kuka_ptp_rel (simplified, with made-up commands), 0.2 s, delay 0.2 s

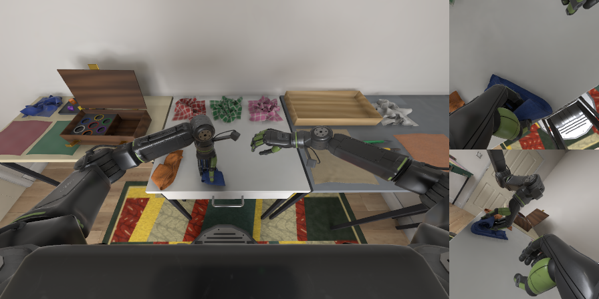R joints 52 60 -75 98 140 -36 -84, 445 -140 852, 12 48 -87, 21 85 49, 24, tips 15 27 124, 21 66 125, 4 67 125, -13 67 122, -27 68 110. L joints 55 25 -72 102 69 -101 73, 337 48 819, -73 -3 -69, -69 -2 73, 10, tips 15 -39 123, 21 -62 125, 4 -64 125, -12 -60 122, -27 -62 110. Torso joints 401. Base. Head 0 55. Camera 95 -1 1363, 57 0 -82, 0 -100 0

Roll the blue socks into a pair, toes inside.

R: GRIP(24.0)
L: PTP_REL {A1 0.02, A2 -0.02, A3 0.02, A4 -0.12, A5 0.00, A6 0.00, A7 -0.09}
L: GRIP(8.1)
L: SET_thumb({thumb_x -0.1, thumb_y -1.0, thumb_z 0.6})
